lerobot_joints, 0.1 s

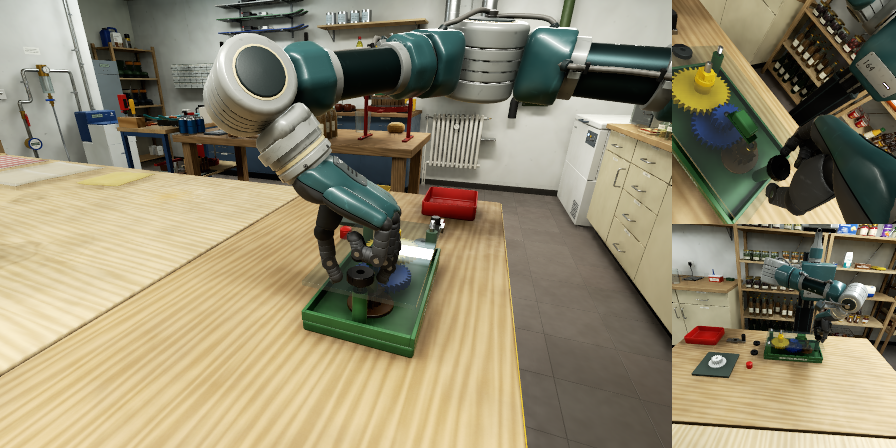R joints 98 11 -102 70 124 -113 -139, 492 -1 91, 0 0 -100, -93 -36 0, 23, tips 15 21 124, 15 74 126, 6 43 74, -10 41 65, -21 39 59. Torso joints 654. Base. Camera 383 331 290, 35 -86 -37, -93 -38 -1
{"j1.pos": 98.4, "j2.pos": 10.6, "j3.pos": -101.5, "j4.pos": 70.2, "j5.pos": 124.0, "j6.pos": -112.6, "j7.pos": -139.5, "grip.pos": 24, "thumb_x.pos": 15.2, "thumb_y.pos": 20.5, "thumb_z.pos": 124.4, "index_x.pos": 15.3, "index_y.pos": 73.7, "index_z.pos": 125.8, "middle_x.pos": 6.2, "middle_y.pos": 43.3, "middle_z.pos": 73.8, "ring_x.pos": -10.3, "ring_y.pos": 40.5, "ring_z.pos": 65.1, "little_x.pos": -21.3, "little_y.pos": 39.5, "little_z.pos": 58.9, "t1.pos": 654.4, "forward.pos": 0.0, "left.pos": 0.0, "turn_left.pos": 0.0}

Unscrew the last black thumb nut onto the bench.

{"j1.pos": 98.2, "j2.pos": 13.3, "j3.pos": -101.3, "j4.pos": 70.0, "j5.pos": 129.1, "j6.pos": -107.7, "j7.pos": -127.7, "grip.pos": 25, "thumb_x.pos": 15.0, "thumb_y.pos": 20.3, "thumb_z.pos": 124.4, "index_x.pos": 15.3, "index_y.pos": 73.5, "index_z.pos": 125.8, "middle_x.pos": 6.1, "middle_y.pos": 43.1, "middle_z.pos": 74.2, "ring_x.pos": -10.4, "ring_y.pos": 40.7, "ring_z.pos": 65.9, "little_x.pos": -20.9, "little_y.pos": 39.6, "little_z.pos": 59.4, "t1.pos": 653.4, "forward.pos": 0.0, "left.pos": 0.1, "turn_left.pos": 0.0}
